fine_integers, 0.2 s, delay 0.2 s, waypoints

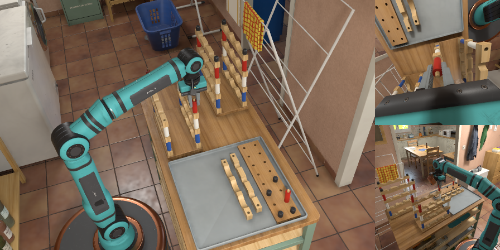R 488 278 1140, 0 0 -100, -95 -32 0, 21. Base. Camera 610 -987 2300, -9 70 -71, 100 4 -8
48753,27848,113997,-25510,18307,1,2072,0,0,0

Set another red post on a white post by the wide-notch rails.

48816,27907,114923,-25493,18345,-13,4172,-35,83,-3
